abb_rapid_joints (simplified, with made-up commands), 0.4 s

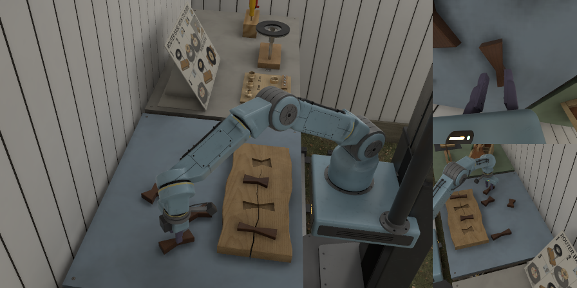R joints -33 53 14 63 -34 77 -13, 567 414 41, 0 0 -100, -62 79 0, 28. Torso joints 459. Camera 388 1124 970, 9 -76 -64, -99 -14 3
MoveAbsJ [-32.7,53.2,14.0,62.8,-34.1,77.1,-13.4], v10, fine, tool0;
g_MoveTo 28.5;
Set_torso [459.0];

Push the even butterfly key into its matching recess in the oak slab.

MoveAbsJ [-32.5,54.1,14.0,64.1,-33.5,74.5,-12.1], v50, fine, tool0;
g_MoveTo 0.5;
